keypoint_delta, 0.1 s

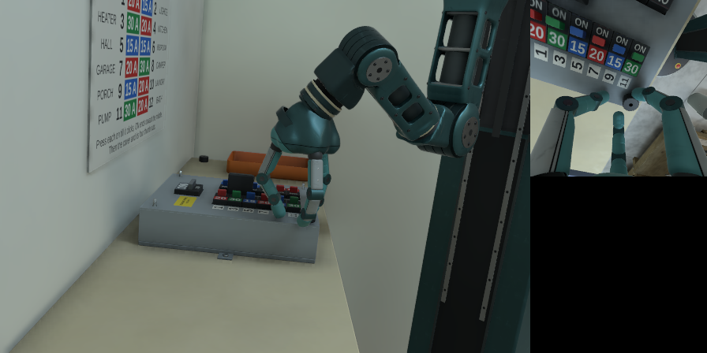R 69 223 748, 0 100 1, 98 0 -20, 37, tips 0 -25 153, 28 16 154, -21 12 152. Base. Camera 300, 2 23 97, 100 -10 0

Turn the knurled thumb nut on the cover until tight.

R526499486505501497494501498t500501500i493496498m500500499 B500500501
